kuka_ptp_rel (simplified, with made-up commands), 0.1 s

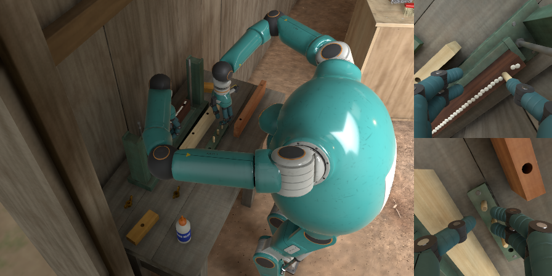R joints 79 58 -76 117 -102 81 103, 390 -152 79, 0 0 -100, -90 43 0, 18, tips 0 -18 146, 12 17 147, -12 17 147. L joints 87 37 -66 84 -101 93 108, 519 68 141, 4 2 -100, 71 70 5, 54, tips 0 39 146, 12 -33 147, -12 -33 147. Torso joints 469. Base. Camera -11 824 1162, 28 -60 -75, -91 -42 0

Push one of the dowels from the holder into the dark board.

R: PTP_REL {A1 0.02, A2 -0.04, A3 0.00, A4 -0.13, A5 0.04, A6 0.00, A7 -0.09}
L: PTP_REL {A1 -0.19, A2 -0.11, A3 -0.14, A4 -0.14, A5 -0.17, A6 -0.25, A7 -0.08}
L: GRIP(39.2)
L: SET_thumb({thumb_x 0.0, thumb_y -1.9, thumb_z 0.2})
